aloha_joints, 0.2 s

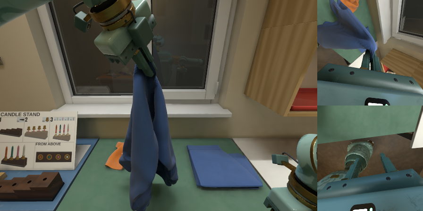R joints 88 72 -72 138 137 -117 99, 333 -267 978, -6 7 -100, 10 -99 -8, 59. L joints 131 24 -75 91 128 -101 157, 513 21 1300, 52 -37 -77, 59 -49 64, 5. Torso joints 285. Base. Head 0 24. Camera 180 0 1354, 91 0 -41, 0 -100 0
[2.289, 0.419, -1.307, 1.591, 2.228, -1.768, 2.736, 0.05, 1.531, 1.260, -1.252, 2.413, 2.385, -2.036, 1.734, 0.53, 0.285, 0.000, 0.000, 0.000, 0.000, 0.422]

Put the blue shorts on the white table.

[2.291, 0.419, -1.308, 1.592, 2.228, -1.768, 2.738, 0.00, 1.533, 1.260, -1.237, 2.332, 2.458, -1.984, 1.730, 0.53, 0.285, 0.000, 0.000, 0.000, 0.000, 0.422]
